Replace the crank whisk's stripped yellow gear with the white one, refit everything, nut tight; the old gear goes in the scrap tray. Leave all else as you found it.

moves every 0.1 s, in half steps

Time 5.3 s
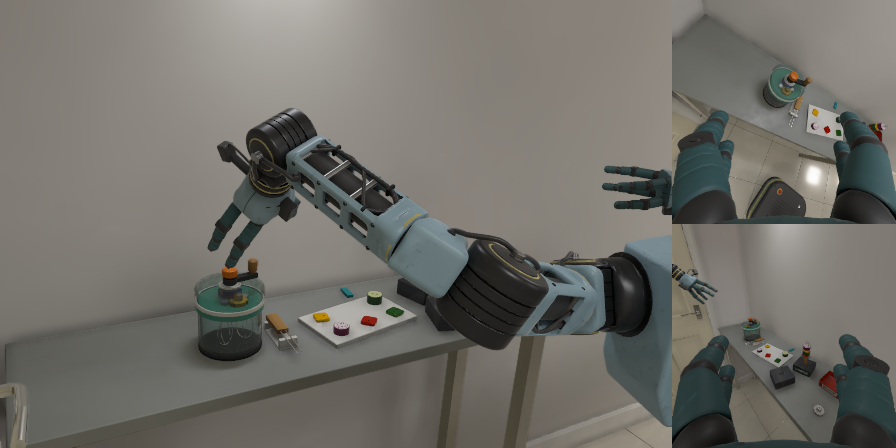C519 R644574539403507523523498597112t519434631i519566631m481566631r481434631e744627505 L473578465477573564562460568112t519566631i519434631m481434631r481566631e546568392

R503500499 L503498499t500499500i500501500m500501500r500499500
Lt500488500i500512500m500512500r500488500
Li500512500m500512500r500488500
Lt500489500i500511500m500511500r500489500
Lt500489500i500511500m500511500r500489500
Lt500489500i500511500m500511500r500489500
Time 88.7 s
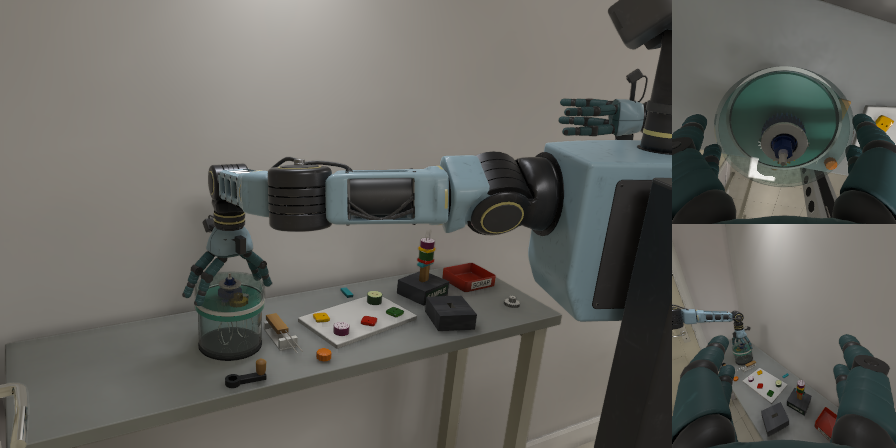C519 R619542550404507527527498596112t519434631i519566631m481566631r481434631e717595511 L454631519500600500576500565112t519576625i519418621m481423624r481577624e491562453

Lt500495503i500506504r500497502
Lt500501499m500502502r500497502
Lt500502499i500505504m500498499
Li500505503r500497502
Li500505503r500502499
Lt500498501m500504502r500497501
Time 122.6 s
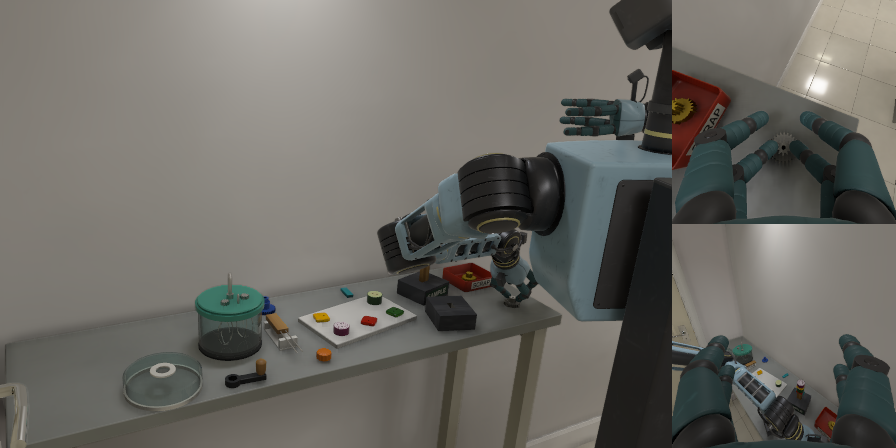C519 R619542550404507527527498596112t519434631i519566631m481566631r481434631e717595511 L617652581541577549577500436032t519524631i519476631m481486631r481514631e538598504

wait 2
L498500499
hold
Lm500507499
Lm500511496r500489496
hold
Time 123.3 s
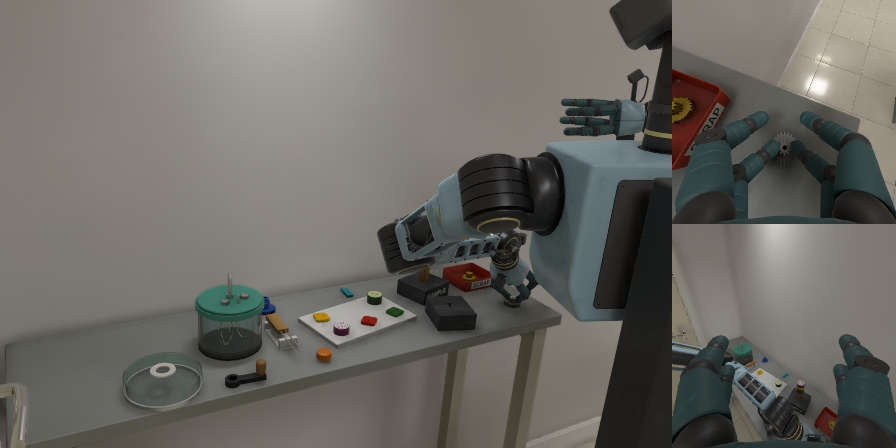C519 R619542550404507527527498596112t519434631i519566631m481566631r481434631e717595511 L617653581541577549577500436032t519524631i519476631m481488631r481514631e538598504

Lm500511495
hold
hold
Lm500510496
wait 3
L499488497
L496476496
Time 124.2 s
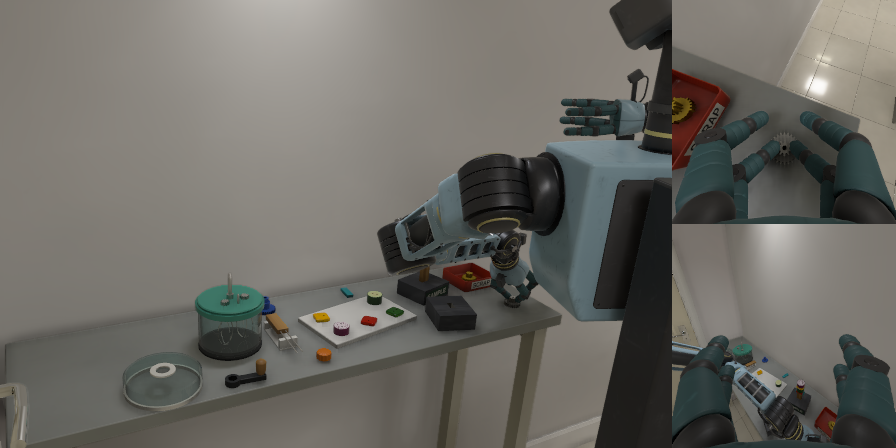C519 R619542550404507527527498596112t519434631i519566631m481566631r481434631e717595511 L617652581541577549577500436032t519524631i519476631m481489631r481513631e537598504

L484462492500498500500
L464456487497494501500
L439448478495488502500
L414444470492484503500
L396442466492480503500
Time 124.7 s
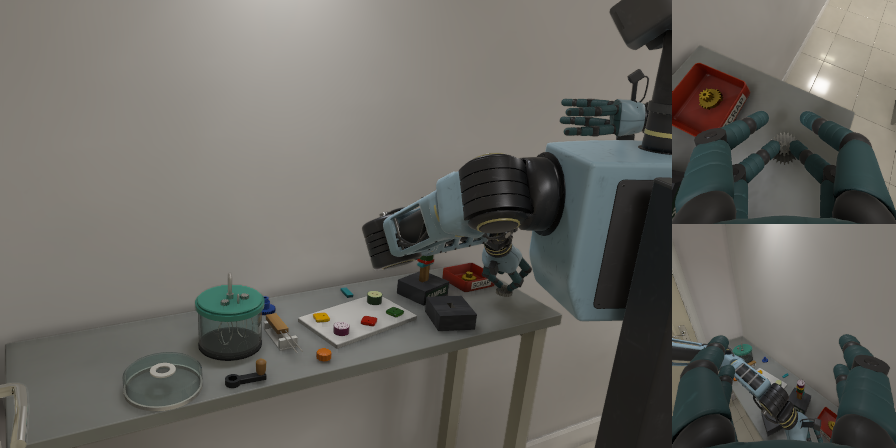C519 R619542550404507527527498596112t519434631i519566631m481566631r481434631e717595511 L608643578537578549580499441032t519524631i519476631m481489631r481513631e529595502

L387444461492478503500
L384448460492478503500
L384452460492476503500
L382456459492476503500
L382462459492474503500
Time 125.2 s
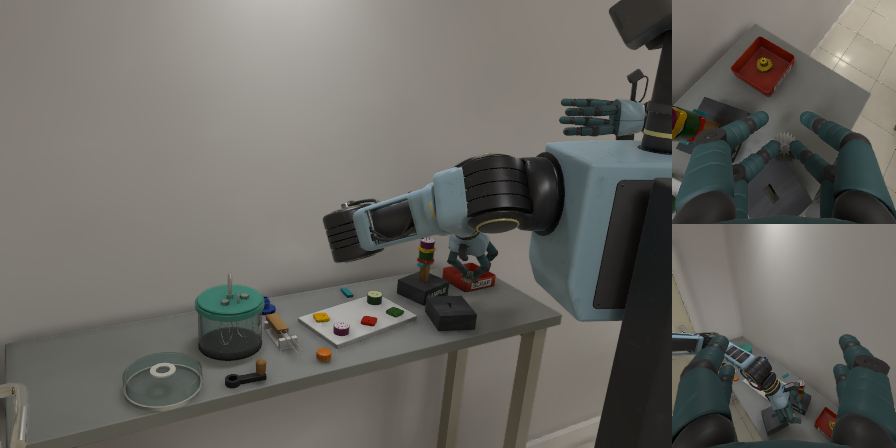C519 R619542550404507527527498596112t519434631i519566631m481566631r481434631e717595511 L586633571529581551588498453032t519524631i519476631m481489631r481513631e511588491

L380466458491474504500
L379468460494472504500
L378470459494472504500
L377472456494472504500
L378476454494472504500
